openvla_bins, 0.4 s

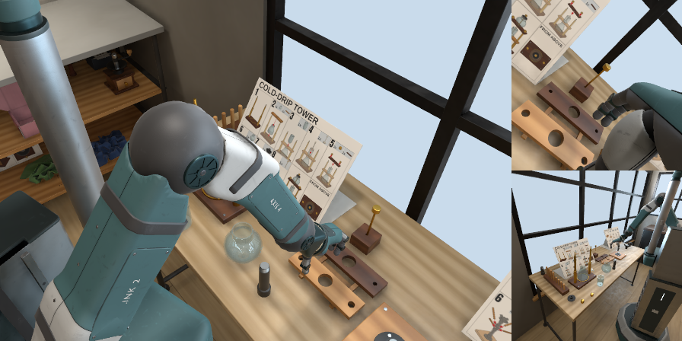R 144 196 957, -1 72 70, 78 -44 45, 72, tips 15 3 124, 21 91 126, 4 91 125. Base. Camera 993, 0 -72 -70

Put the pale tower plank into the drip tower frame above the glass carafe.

143 144 168 128 127 127 193 128 128 128 128 128 128 128 128 128 128 128 128
